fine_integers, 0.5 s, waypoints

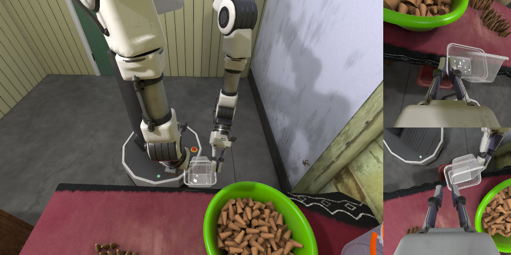R 488 -201 175, -19 32 -93, 82 57 3, 20. L 542 -82 90, 44 -65 -62, -65 -71 28, 4. Camera 764 -406 712, -51 46 -72, 68 74 -1
48838,-20074,17495,-12852,-24924,-2927,2013,54175,-8172,8968,23093,-7307,9256,428

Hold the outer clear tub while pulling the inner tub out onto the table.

49885,-19950,17228,-12801,-24182,-3978,2014,54203,-8136,8982,23079,-7297,9277,19
